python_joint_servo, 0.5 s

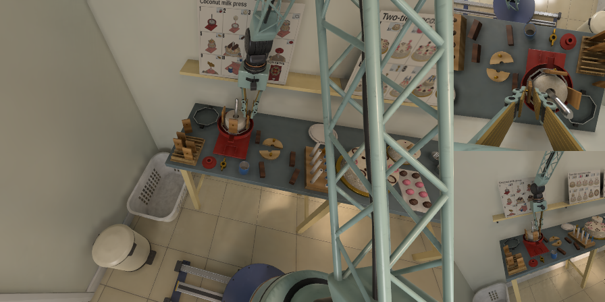R joints -21 45 100 0 36 21, 777 281 188, 0 0 -100, 1 100 0, 22. Torso joints 264. Base. Camera 52 227 844, 58 13 -81, 22 -97 0
arm.servo_j([-0.358, 0.779, 1.742, 0.006, 0.621, 0.360])
arm.gripper.move(0.022)
torso.move(0.264)
base.move(0.000, 0.000, 0.000)

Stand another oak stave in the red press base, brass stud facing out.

arm.servo_j([-0.367, 0.717, 1.759, 0.006, 0.665, 0.369])
arm.gripper.move(0.025)
